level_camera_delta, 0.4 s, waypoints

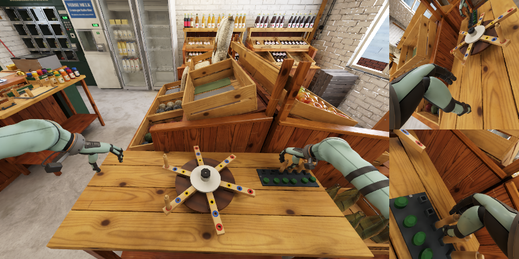R 410 514 415, 0 100 -1, -33 0 94, 26, tips 13 21 104, 17 59 105, 3 59 105. L -298 401 323, 0 100 0, -78 0 -62, 58, tips 13 -3 105, 18 -75 105, 3 -75 105. Base. Head 1 32. Camera 1413, 0 61 79, 100 0 0

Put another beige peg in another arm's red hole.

R500514500501500500498t500501500i500499501m500499501 L500500500500500500501t500500500i500500500m500500501 B500500500
